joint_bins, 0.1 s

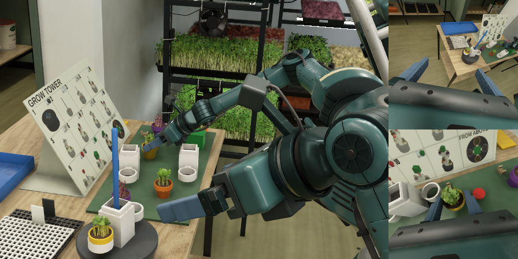R joints 96 89 -127 87 -142 14 62, 486 -618 59, 75 -23 -62, -30 -95 0, 49. L joints 57 74 -3 123 -73 85 9, 384 270 439, 63 -54 -56, -66 -75 0, 110. Torso joints 396. Base. Camera 424 759 737, -5 -91 -41, -100 3 4

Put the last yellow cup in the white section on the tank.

132 134 136 134 144 138 105 107 128 128 128 128 128 128 128 255 128 128 128 128
